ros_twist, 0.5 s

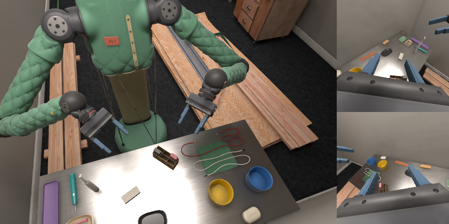R 631 -111 409, 72 56 -41, 59 -80 -5, 80. L 645 166 404, 53 -68 -50, -82 -57 -8, 66. Camera 980 -30 1063, -53 17 -83, 30 95 1

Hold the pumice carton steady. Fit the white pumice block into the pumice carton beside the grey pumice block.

right_twist: {linear: {x: -0.047, y: 0.074, z: -0.187}, angular: {x: -0.11, y: 0.06, z: 0.04}}
right_gripper: {position: 0.080}
left_twist: {linear: {x: 0.039, y: -0.137, z: -0.191}, angular: {x: 0.16, y: 0.13, z: -0.17}}
left_gripper: {position: 0.066}
